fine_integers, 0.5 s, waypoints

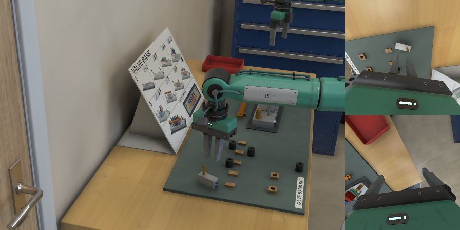R 703 -51 151, 0 0 -100, 0 -100 0, 110. L 494 819 99, 0 -1 -100, 100 1 0, 20. Base. Camera -92 1880 837, 50 -74 -46, -82 -57 2
70348,-5053,15091,31392,0,-21,11000,49376,81881,9850,22003,22304,-145,1992,0,0,0

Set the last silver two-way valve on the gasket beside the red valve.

70364,-5084,15127,31388,-2,-30,11000,49191,84003,8657,22961,21380,2,1992,-2,1,5
